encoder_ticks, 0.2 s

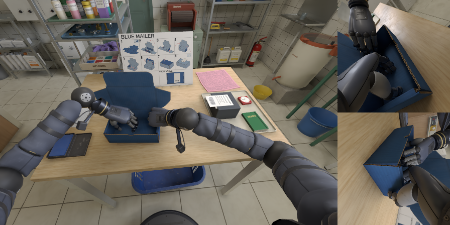R joints 45 29 -63 114 29 -58 -25, 529 6 41, 67 -6 -74, 8 100 0, 4, tips 16 39 123, 20 57 123, 4 57 125, -13 58 121, -27 58 109. L joints 44 40 -42 95 86 -81 -60, 508 158 18, 10 -1 -100, 9 100 0, 45, tips 15 -17 124, 21 -77 125, 4 -77 125, -13 -78 122, -28 -80 109. Torso joints 675. Base. Camera 126 -7 535, 67 -5 -74, -8 -100 0
2565,2373,1331,3344,2379,1386,1763,4,16,39,123,20,57,123,4,57,125,-13,58,121,-27,58,109,2543,2503,1570,3129,3024,1132,1366,45,15,-17,124,21,-77,125,4,-77,125,-13,-78,122,-28,-80,109,675,0,0,2048

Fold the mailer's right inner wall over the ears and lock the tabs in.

2525,2373,1318,3353,2270,1423,1770,0,19,70,107,20,48,119,5,43,118,-12,54,119,-27,58,109,2538,2499,1564,3117,3017,1137,1358,49,16,-16,124,21,-82,126,4,-77,125,-13,-78,122,-28,-80,109,674,0,0,2048
